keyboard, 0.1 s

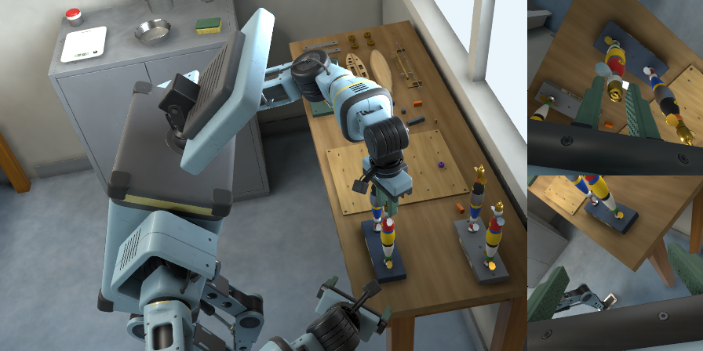R 36 1055 695, 28 60 75, 82 26 -51, 110. L 123 1027 909, 1 100 1, -49 -1 87, 25. Base. Camera 2126, -11 70 71, 99 15 0

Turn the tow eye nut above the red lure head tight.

L> q11
